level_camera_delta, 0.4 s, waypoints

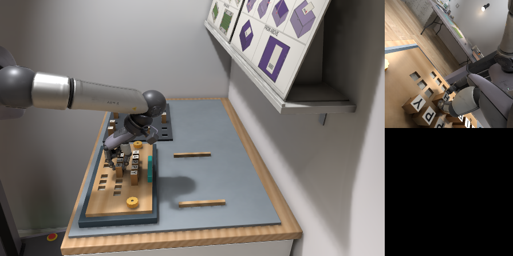R -187 482 680, 0 100 1, -99 0 -13, 6, tips 13 26 104, 13 50 105, 6 38 53, -9 36 47. Base. Camera 552, 1 47 88, 100 -3 0

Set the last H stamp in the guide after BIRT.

R500500500500500500503t500497500i500502500m500500500r500500500 B500500500
